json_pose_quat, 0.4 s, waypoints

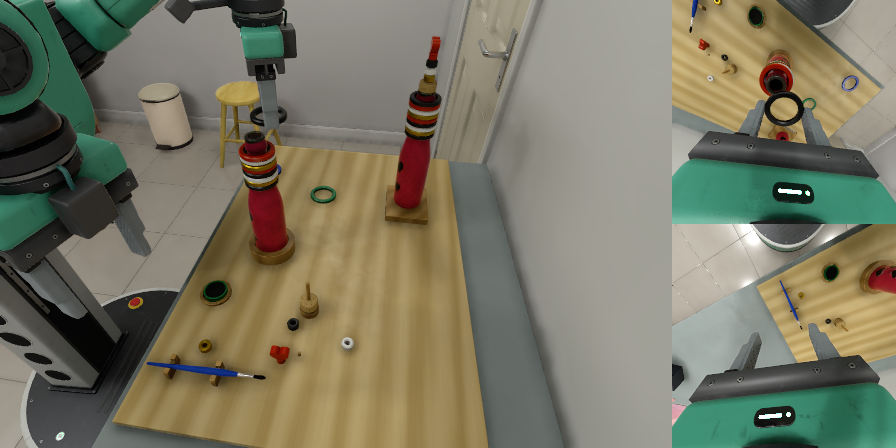R 419 -257 263, 0 0 -100, 32 95 0, 71. L 521 38 293, -1 0 -100, -31 95 1, 54. Base. Camera 659 -464 542, -5 73 -69, 100 8 1
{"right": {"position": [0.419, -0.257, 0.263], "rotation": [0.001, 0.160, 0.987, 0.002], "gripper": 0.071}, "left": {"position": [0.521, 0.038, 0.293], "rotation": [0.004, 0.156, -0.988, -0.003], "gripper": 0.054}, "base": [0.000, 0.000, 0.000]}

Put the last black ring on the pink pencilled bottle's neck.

{"right": {"rotation": [0.001, 0.160, 0.987, 0.001]}, "left": {"position": [0.501, 0.014, 0.293], "rotation": [0.005, 0.156, -0.988, -0.001], "gripper": 0.044}}
